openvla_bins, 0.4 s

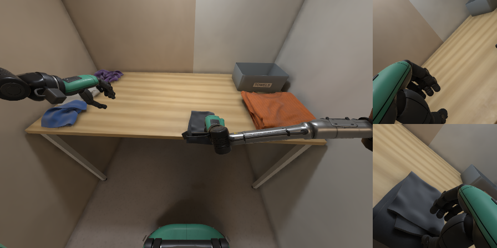R 99 30 580, 3 41 91, 8 -91 40, 38, tips 15 20 125, 21 73 125, 4 73 126, -12 74 122, -28 76 109. L -293 -87 462, 14 42 90, -40 85 -34, 31, tips 15 -24 124, 21 -69 125, 4 -69 125, -13 -70 122, -28 -72 109. Base. Head 0 39. Camera 498, 0 -69 -72

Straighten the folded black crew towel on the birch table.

121 131 139 124 136 136 100 128 128 128 128 128 128 128 128 128 128 128 128 128 128 128 128 128 128 128 128 128 82 128 128 128 128 128 128 128 128 128 128 128 128 128 128 128 128 128 128 128 128
